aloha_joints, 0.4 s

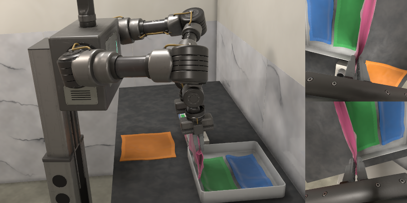R joints 99 25 -116 120 -66 -9 85, 455 -173 194, 10 2 -99, 98 14 10, 6. L joints 99 -4 -112 107 -69 -3 117, 430 0 194, 10 2 -99, -99 -13 -10, 7. Torso joints 841. Base. Camera 424 -1336 855, -10 92 -38, 99 9 -5
[1.727, -0.071, -1.957, 1.865, -1.198, -0.055, 2.048, 0.06, 1.735, 0.428, -2.018, 2.100, -1.156, -0.160, 1.483, 0.06, 0.841, 0.000, 0.000, 0.000]

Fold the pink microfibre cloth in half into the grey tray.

[1.733, -0.039, -1.997, 1.683, -1.176, -0.050, 1.853, 0.07, 1.708, 0.397, -1.981, 1.862, -1.141, -0.143, 1.291, 0.06, 0.839, 0.000, 0.000, 0.000]
